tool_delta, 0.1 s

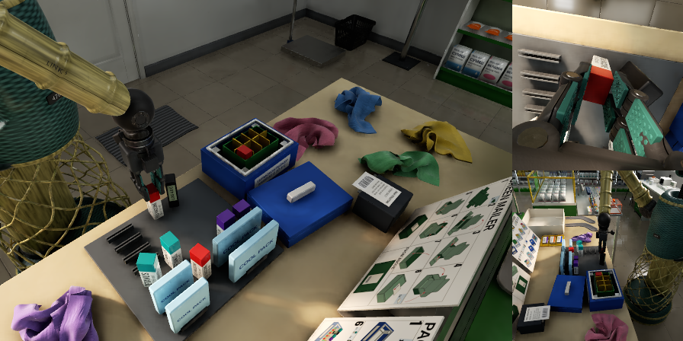R -229 641 588, 0 100 0, 78 0 62, 27. Base. Camera 756, 4 69 72, 100 -6 0

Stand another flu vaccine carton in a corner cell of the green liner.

R501500492500500500493 B500500500
